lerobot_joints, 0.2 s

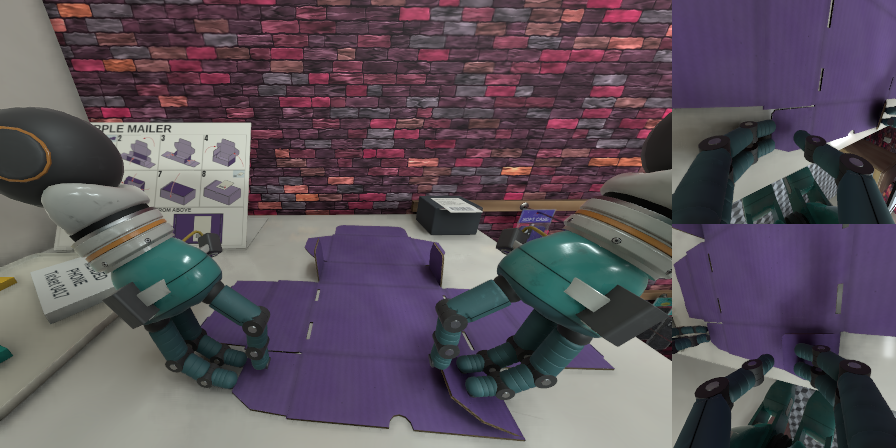R joints 62 67 -68 123 -95 52 -25, 355 -104 42, 0 51 -86, -1 -86 -51, 21, tips 0 -19 146, 12 20 147, -12 18 147. L joints 66 67 -76 121 -94 49 -27, 357 116 22, -1 -47 -88, -1 -88 47, 19, tips 0 19 145, 12 -17 146, -12 -17 146. Torso joints 480. Base. Camera 200 6 250, 92 6 -39, 7 -100 0
{"right_j1.pos": 61.8, "right_j2.pos": 67.1, "right_j3.pos": -68.1, "right_j4.pos": 123.1, "right_j5.pos": -94.7, "right_j6.pos": 51.6, "right_j7.pos": -24.9, "right_grip.pos": 17, "right_thumb_x.pos": 0.0, "right_thumb_y.pos": -19.4, "right_thumb_z.pos": 145.8, "right_index_x.pos": 11.5, "right_index_y.pos": 19.6, "right_index_z.pos": 147.1, "right_middle_x.pos": -11.5, "right_middle_y.pos": 18.0, "right_middle_z.pos": 146.8, "left_j1.pos": 66.5, "left_j2.pos": 67.4, "left_j3.pos": -76.3, "left_j4.pos": 120.8, "left_j5.pos": -94.0, "left_j6.pos": 48.6, "left_j7.pos": -27.1, "left_grip.pos": 15, "left_thumb_x.pos": 0.0, "left_thumb_y.pos": 19.2, "left_thumb_z.pos": 145.4, "left_index_x.pos": 11.5, "left_index_y.pos": -17.0, "left_index_z.pos": 146.1, "left_middle_x.pos": -11.5, "left_middle_y.pos": -17.0, "left_middle_z.pos": 146.2, "t1.pos": 479.6, "forward.pos": 0.0, "left.pos": 0.0, "turn_left.pos": 0.0}

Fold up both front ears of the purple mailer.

{"right_j1.pos": 63.3, "right_j2.pos": 64.1, "right_j3.pos": -71.1, "right_j4.pos": 121.6, "right_j5.pos": -98.1, "right_j6.pos": 52.8, "right_j7.pos": -21.8, "right_grip.pos": 17, "right_thumb_x.pos": 0.0, "right_thumb_y.pos": -19.3, "right_thumb_z.pos": 145.8, "right_index_x.pos": 11.5, "right_index_y.pos": 19.6, "right_index_z.pos": 147.5, "right_middle_x.pos": -11.5, "right_middle_y.pos": 18.7, "right_middle_z.pos": 147.3, "left_j1.pos": 66.4, "left_j2.pos": 67.2, "left_j3.pos": -76.4, "left_j4.pos": 120.6, "left_j5.pos": -94.1, "left_j6.pos": 48.4, "left_j7.pos": -27.2, "left_grip.pos": 16, "left_thumb_x.pos": 0.0, "left_thumb_y.pos": 19.9, "left_thumb_z.pos": 144.9, "left_index_x.pos": 11.5, "left_index_y.pos": -19.0, "left_index_z.pos": 147.1, "left_middle_x.pos": -11.5, "left_middle_y.pos": -19.0, "left_middle_z.pos": 147.2, "t1.pos": 479.6, "forward.pos": 0.0, "left.pos": 0.0, "turn_left.pos": 0.0}
